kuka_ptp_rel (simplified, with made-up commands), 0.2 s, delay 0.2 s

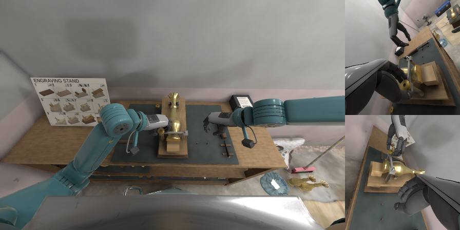R joints 108 61 -130 133 50 -33 41, 365 -172 203, 0 0 -100, 65 76 1, 16, tips 16 31 124, 24 62 125, 7 62 125. L joints 22 20 -36 133 -148 89 173, 363 51 210, 18 0 -98, -49 86 -9, 32, tips 15 -23 125, 24 -70 125, 7 -71 125. Torso joints 415. Base. Head 0 52. Camera 112 0 644, 61 0 -79, 0 -100 0

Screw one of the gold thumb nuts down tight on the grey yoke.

R: PTP_REL {A1 -0.01, A2 -0.06, A3 0.02, A4 -0.03, A5 0.01, A6 -0.01, A7 0.03}
R: GRIP(16.3)
L: PTP_REL {A1 -0.10, A2 0.02, A3 -0.03, A4 0.12, A5 -0.06, A6 0.01, A7 0.04}
